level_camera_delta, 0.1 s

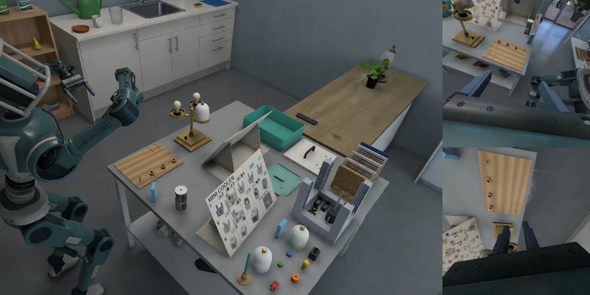R -360 847 1287, 9 97 21, -92 0 40, 27. L -659 883 1430, 68 57 -46, -55 0 -83, 99. Base. Camera 1193, 5 63 77, 100 -8 0

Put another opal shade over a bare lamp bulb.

R500500500 L500500500 B501487499
